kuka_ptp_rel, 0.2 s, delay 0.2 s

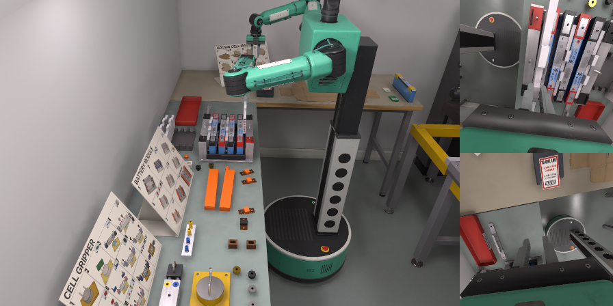R joints 53 103 -61 127 -88 80 116, 357 -507 350, -1 0 -100, -100 0 1, 26. L joints 80 14 -97 113 77 -84 9, 415 -42 258, 0 -1 -100, 100 -2 0, 13. Torso joints 866. Base. Camera 454 1685 1056, 2 -84 -55, -100 -3 1

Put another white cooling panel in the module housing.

L: PTP_REL {A1 -1.24, A2 -0.36, A3 -1.26, A4 -0.80, A5 -1.76, A6 0.39, A7 1.01}
L: GRIP(0.0)
